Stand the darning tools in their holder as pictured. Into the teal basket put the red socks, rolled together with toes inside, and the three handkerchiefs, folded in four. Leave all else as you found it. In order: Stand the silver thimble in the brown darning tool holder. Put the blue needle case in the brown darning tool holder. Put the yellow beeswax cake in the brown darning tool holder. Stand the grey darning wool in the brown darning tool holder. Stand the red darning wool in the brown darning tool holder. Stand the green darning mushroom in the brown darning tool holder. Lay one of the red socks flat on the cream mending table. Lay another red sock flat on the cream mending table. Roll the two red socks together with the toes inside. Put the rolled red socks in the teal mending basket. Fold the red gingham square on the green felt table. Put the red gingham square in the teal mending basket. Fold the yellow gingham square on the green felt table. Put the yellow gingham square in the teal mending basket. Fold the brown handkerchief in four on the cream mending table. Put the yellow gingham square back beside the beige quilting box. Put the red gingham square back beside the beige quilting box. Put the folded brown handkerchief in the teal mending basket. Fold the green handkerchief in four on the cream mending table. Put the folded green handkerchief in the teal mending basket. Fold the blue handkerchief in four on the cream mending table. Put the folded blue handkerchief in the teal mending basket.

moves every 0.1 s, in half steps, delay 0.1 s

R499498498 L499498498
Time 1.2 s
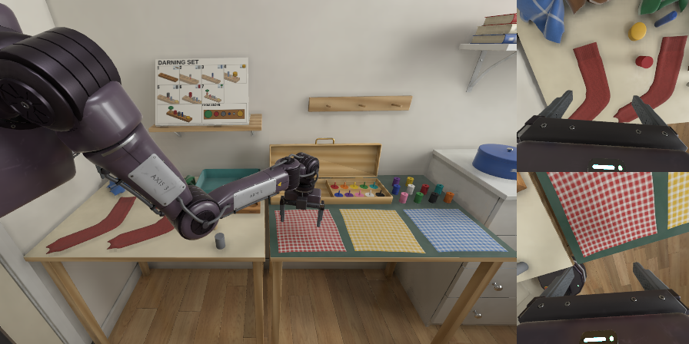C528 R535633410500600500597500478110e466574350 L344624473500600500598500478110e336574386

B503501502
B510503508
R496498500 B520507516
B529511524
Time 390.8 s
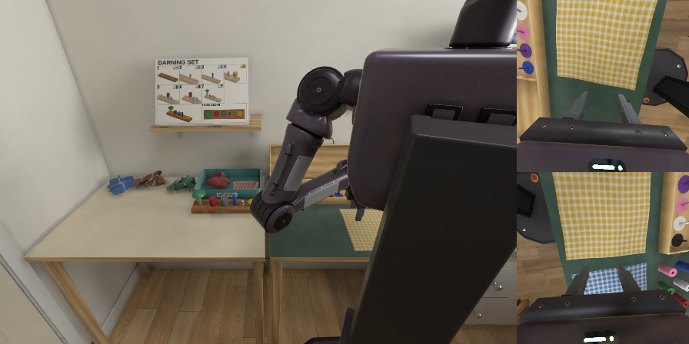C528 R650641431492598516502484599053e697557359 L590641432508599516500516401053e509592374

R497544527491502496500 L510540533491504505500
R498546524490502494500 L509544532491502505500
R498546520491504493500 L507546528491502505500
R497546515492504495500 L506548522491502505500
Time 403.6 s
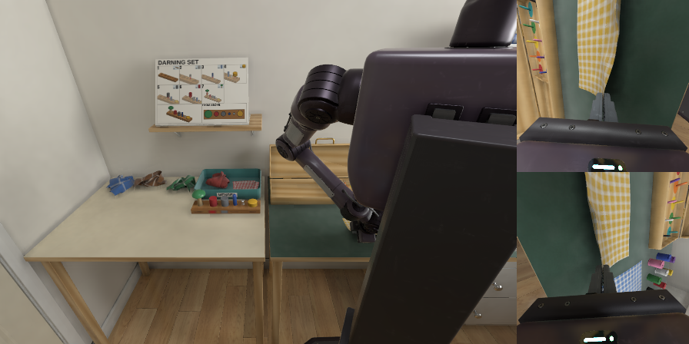C528 R648662426503578563505437577002e698564343 L593662429504577563496564423002e528573440

R497512488 L496512486507500500500
R497504495504500500500 L498504492
R499500498
hold
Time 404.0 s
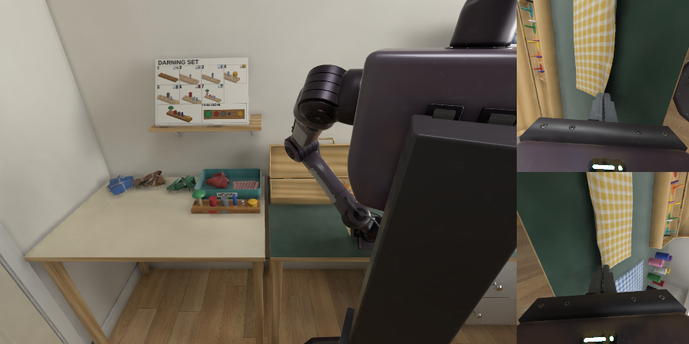C528 R648665424503574567505433574002e697566342 L593664427504574567496567426002e535574440

hold
hold
R498496501500500500518 L498496501502500499518
R499492505 L499494505
R500492507 L500492507500500500500
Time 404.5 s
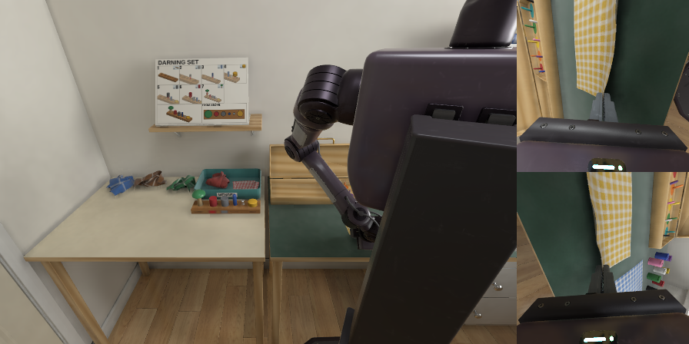C528 R648664424503574567505433574002e697566342 L593664428504574567496567426002e535574440

R499492505 L499492505
hold
R499496498 L498498497
R498498489 L498498489
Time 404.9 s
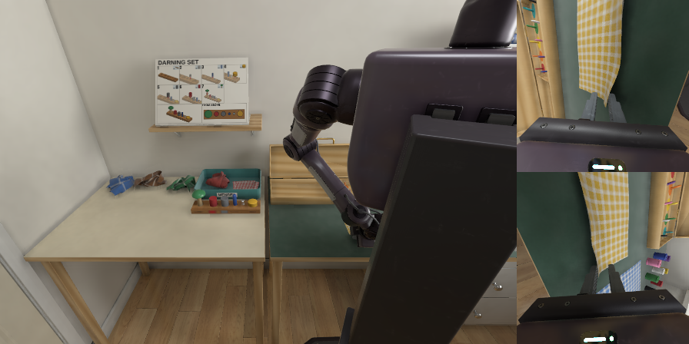C528 R648663425503574567505433574020e697565342 L593663429504574567496567426020e534573440

R498496480 L499496482
R496494474 L499494475
R497492472 L497492472
R497486472 L496486470
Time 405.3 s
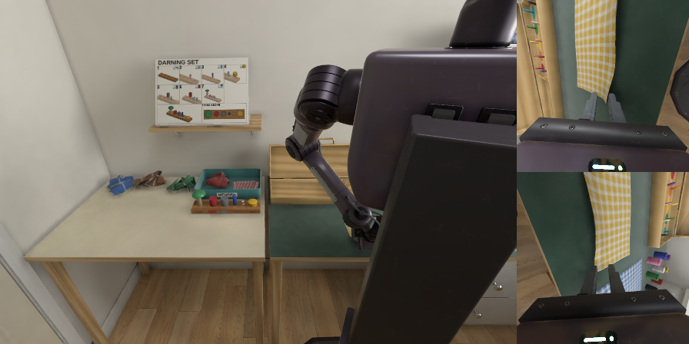C528 R648662421503574567505433574020e698565340 L593662424504574567496567426020e536574440

R495478473 L497478472
R497466479 L497466479
R498458485 L498458485
R498470492 L498472492
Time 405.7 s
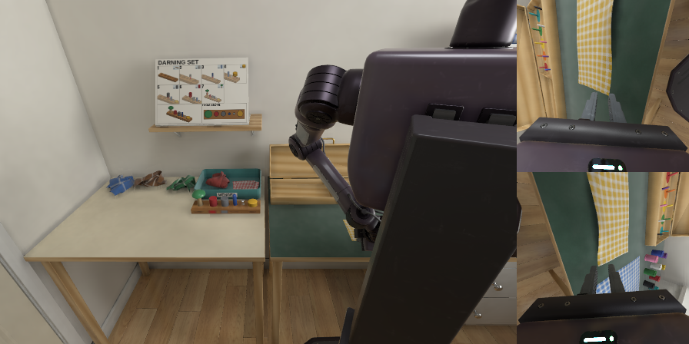C528 R648657416503574567505433574020e700562336 L592656419504574567496567426020e539573441

hold
hold
hold
hold
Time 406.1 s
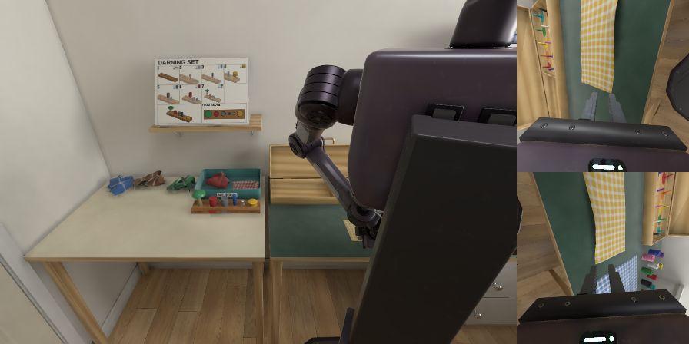C528 R647654415503574567505433574020e701560334 L592654419504574567496567426020e539572442

hold
Re495510487
Re488520468
Re484524456
Re481524456
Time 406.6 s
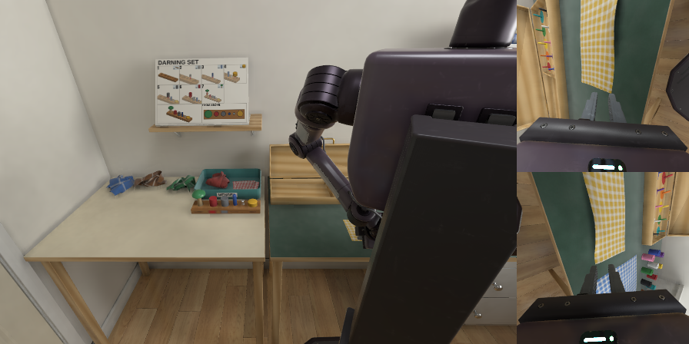C528 R647654416503574567505433574020e700562331 L592654419504574567496567426020e539572442

Re480524458
Re478524459
Re477524460 L497498499
Re473524462
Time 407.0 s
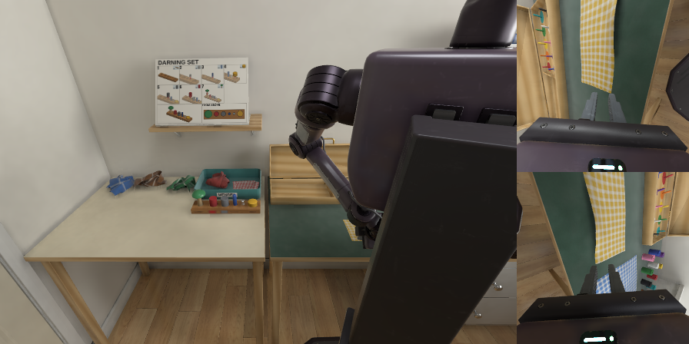C528 R647654415503574567505433574020e696567321 L592654419504574567496567426020e539572442

Re470522462
Re467522464
Re464524463
Re463524464
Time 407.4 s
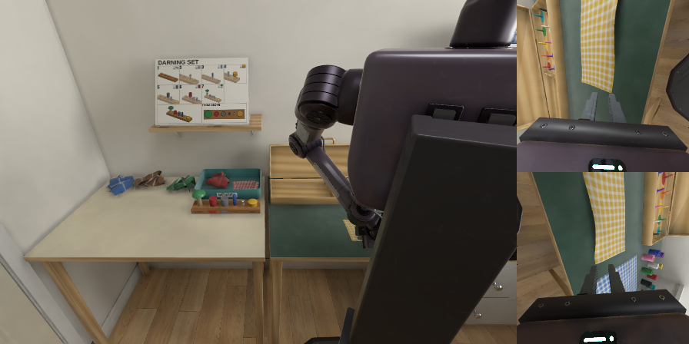C528 R647654415503574567505433574020e690572312 L592654419504574567496567426020e539572442

Re458524464
R497498499e454524465
Re449524465
Re444524468
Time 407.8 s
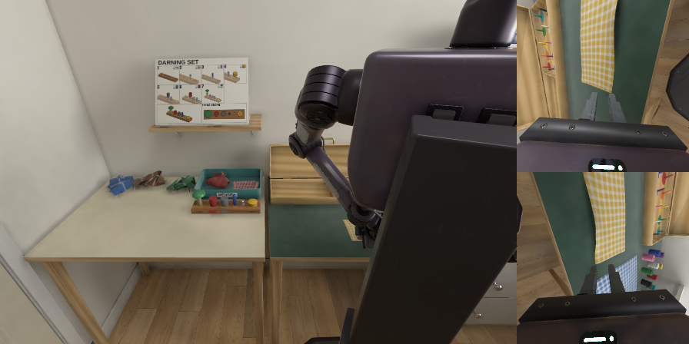C528 R647654415503574567505433574020e681577304 L592654419504574567496567426020e539572442

Re442522472
R499500498
Re485506495
hold
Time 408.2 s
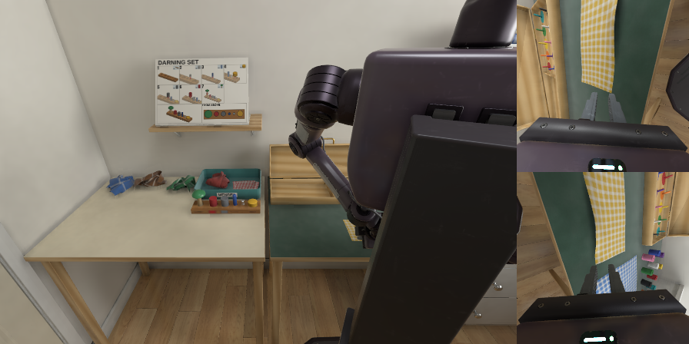C528 R647654415503574567505433574020e671581298 L592654419504574567496567426020e539572442

hold
hold
hold
Le484504496
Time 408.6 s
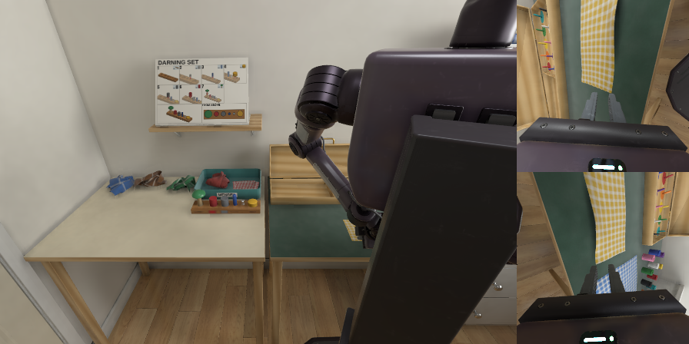C528 R647654415503574567505433574020e670581298 L592654419504574567496567426020e539572442

Le473508493
Le474510492
Le479510492
Le481510488
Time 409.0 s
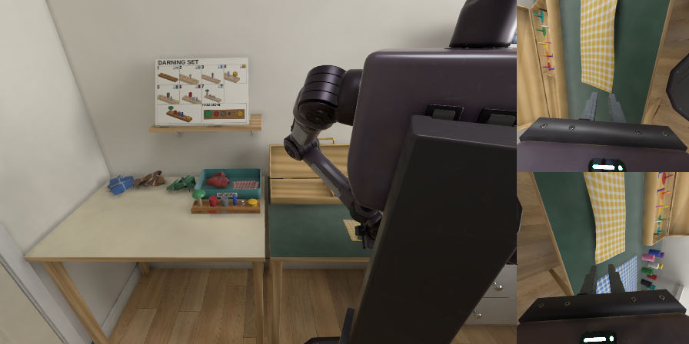C528 R647654415503574567505433574020e670581298 L592654419504574567496567426020e535573441

Le483512487
Le485514486
Le485516483
Le489516481
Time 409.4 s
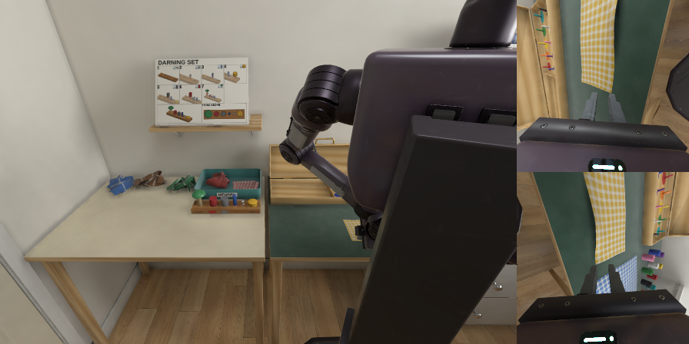C528 R647654415503574567505433574020e670581298 L592654419504574567496567426020e531576438

Le491518480
Le492518479
Le493520476
Le496520474
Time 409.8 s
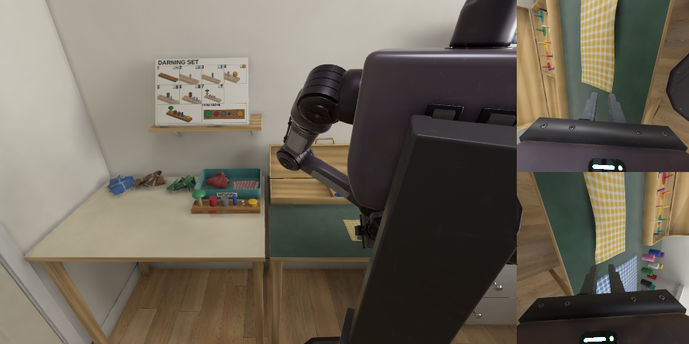C528 R647654415503574567505433574020e670581298 L592654419504574567496567426020e529579434

R499498498497502499529 L500498500498500501528e495520475
R496494498486506499500 L501496506487504501500e484504493
R495490499475510501500 L503494512475510501500
R492488498470514504500 L503492521469514499500
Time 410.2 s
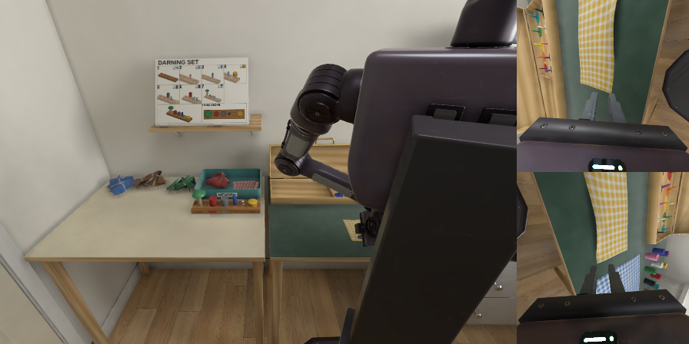C528 R647654415505579561507438578020e669582299 L593654420505579561494562421020e527582430

R490490494468516505500 L506490526469518499500
R488490495471520506500 L507490528470522501500
R487490494474522506500 L508492530472522503500e488440551
R487492494474524506500 L511492531474524504500e481446539
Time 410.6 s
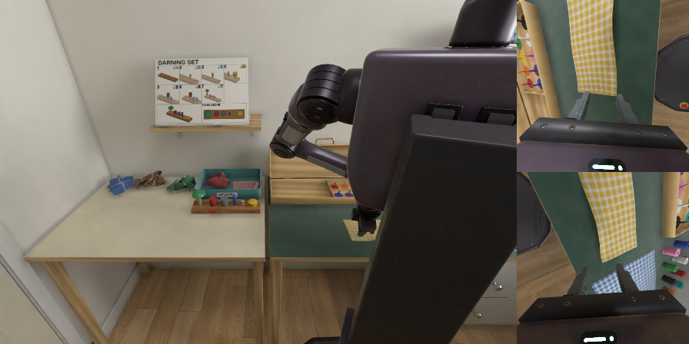C528 R645652415509591541521458588049e663587304 L594652426512590541481543411048e523571440

R485494495476524507500 L512492532474526504500e483450531
R482496497479526508500 L515494533476528503500e489456525
R482498497480528509500 L518498534479528503500e495466519
R483498499483528510500 L519498533479530503500
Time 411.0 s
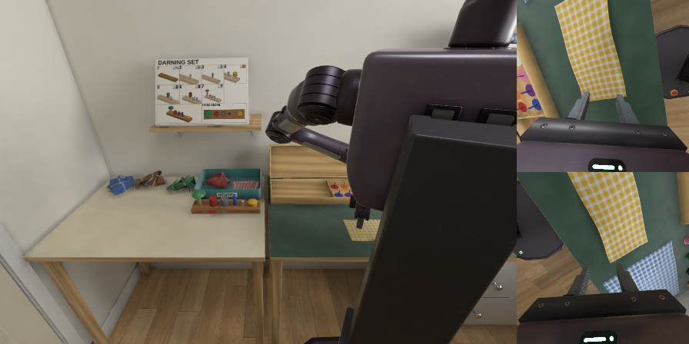C528 R642651414509597523540475588049e651594311 L597651433515597521462525411048e520561447

R479500501484528509500 L519498533480530505500
R478502502486530508500 L521500532482532506500
R477502504489530509500 L523502531486532504500
R477502504492530510500 L524502530486532504500
